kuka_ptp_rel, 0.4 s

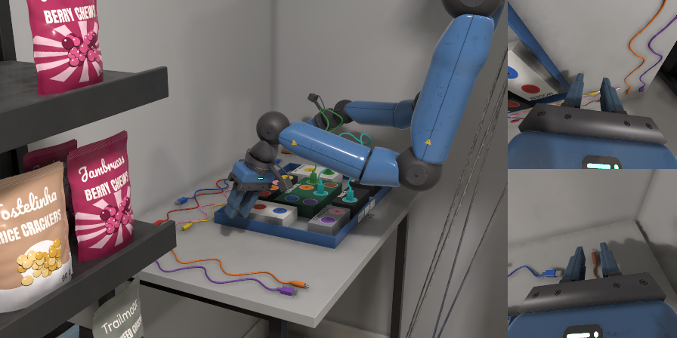R joints 25 17 66 34 -28 140, 681 -434 862, 86 -11 -50, -13 -99 1, 30. L joints 6 6 102 0 -85 -34, 551 263 885, 39 4 -92, 43 87 22, 33. Torso joints 721. Base. Camera -52 1526 1468, 38 -86 -33, -92 -40 -1

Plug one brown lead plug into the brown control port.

R: PTP_REL {A1 0.00, A2 0.15, A3 -0.61, A4 0.42, A5 0.36, A6 -0.48}
L: PTP_REL {A1 -0.04, A2 0.01, A3 -0.27, A4 -0.02, A5 0.25, A6 0.03}
SET_torso({t1 -2.8})
